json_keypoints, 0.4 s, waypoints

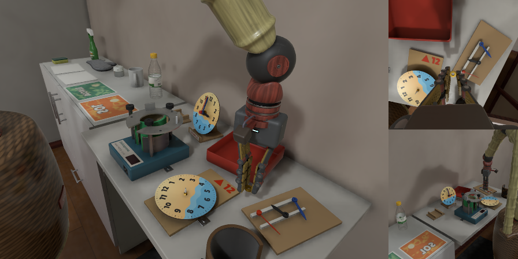R 635 -152 81, 1 0 -100, 64 -77 1, 15. Camera 389 -516 452, 25 84 -49, 96 -27 2
{"arm": {"points": [633.9, -151.0, 200.7, 623.6, -138.1, 80.6, 646.1, -165.1, 80.9]}}

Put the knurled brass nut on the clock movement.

{"arm": {"points": [570.2, -125.4, 208.4, 555.8, -124.7, 88.3, 585.6, -126.4, 88.4]}}
